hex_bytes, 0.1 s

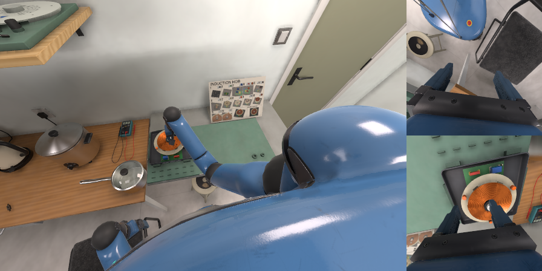R -156 655 434, -9 99 11, -98 -7 -18, 67. L -307 759 -14, 0 100 0, -79 0 -62, 94. Base. Camera 1620, 0 82 57, 100 0 0

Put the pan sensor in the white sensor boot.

8D073A7AA7CD79C7FE00F800800800800800800000800800800
